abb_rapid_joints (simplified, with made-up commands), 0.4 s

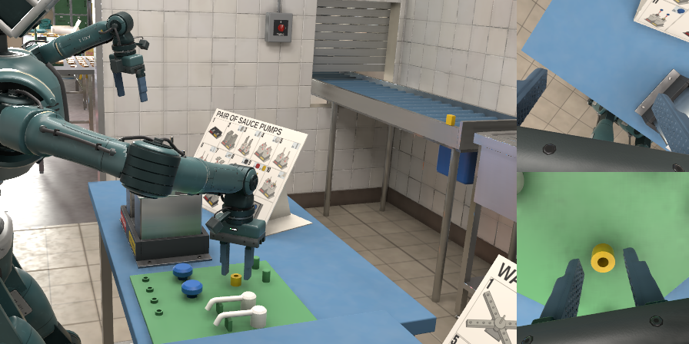R joints 80 48 -100 91 -97 73 -5, 487 -258 40, 0 0 -100, -76 65 0, 42. L joints 116 84 -89 115 -84 107 -124, 367 413 317, 15 6 -99, 43 -90 1, 107. Torso joints 424. Base. Camera 97 -1418 623, 33 90 -28, 94 -34 4
T_ROB_R: MoveAbsJ [80.0,47.8,-99.6,90.7,-97.2,73.1,-4.9], v10, fine, tool0;
T_ROB_R: g_MoveTo 41.5;
T_ROB_L: MoveAbsJ [115.7,84.2,-88.9,115.0,-84.0,107.3,-123.8], v10, fine, tool0;
T_ROB_L: g_MoveTo 107.5;
Set_torso [423.7];
Set_base [0.0,0.0,0.0];

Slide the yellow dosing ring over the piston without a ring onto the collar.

T_ROB_R: MoveAbsJ [78.5,47.2,-99.9,89.5,-98.0,71.5,-5.1], v40, fine, tool0;
Set_base [0.0,0.2,0.0];
